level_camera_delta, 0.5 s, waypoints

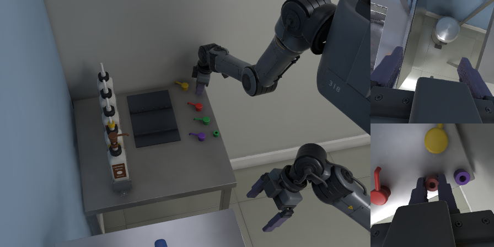R 64 1464 1354, -15 99 1, 9 0 100, 21. L 202 1119 603, -47 87 -16, -31 0 95, 94. Base. Camera 2243, 0 78 62, 100 0 0

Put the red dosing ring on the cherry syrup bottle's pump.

R393381401501485500479 L500500500 B500500500
